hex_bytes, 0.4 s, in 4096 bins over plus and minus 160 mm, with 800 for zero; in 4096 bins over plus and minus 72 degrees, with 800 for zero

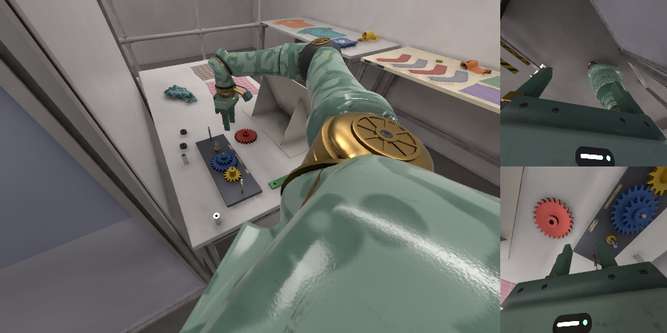R -79 419 601, 1 100 0, -29 0 -96, 44. L -489 283 -260, 0 100 1, 47 -1 88, 110. Base. Head -62 48. Camera 1381, 0 74 67, 100 0 0

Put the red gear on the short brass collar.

8D46A983A80180564398C800800800800800800000800800800800800
